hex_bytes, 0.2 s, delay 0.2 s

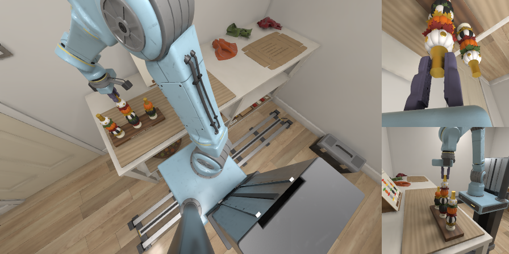R -315 416 351, 0 100 0, 9 0 -100, 17. Camera 700, 0 89 46, 100 0 0

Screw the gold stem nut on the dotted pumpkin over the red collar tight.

7DB7F3801800803D11DB6
